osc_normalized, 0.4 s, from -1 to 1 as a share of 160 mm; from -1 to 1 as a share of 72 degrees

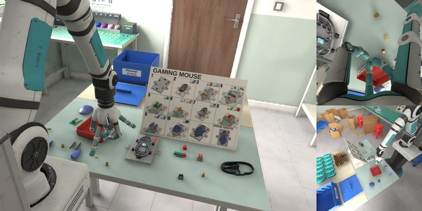R 470 -22 61, 1 0 -100, 40 92 0, 13, tips 0 -14 131, 108 -35 133, 8 12 132, -8 12 132, -111 -36 131. Base. Camera -242 -345 659, 85 16 -50, 22 -97 7

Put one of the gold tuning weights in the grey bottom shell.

[-0.087, 0.255, -0.125, -0.001, 0.001, 0.253, 0.81, 0.000, 0.000, 0.000, 0.000, 0.000, 0.000, 0.000, 0.000, 0.000, 0.000, 0.000, 0.000, 0.000, 0.000, 0.000, 0.000, 0.000, 0.000]
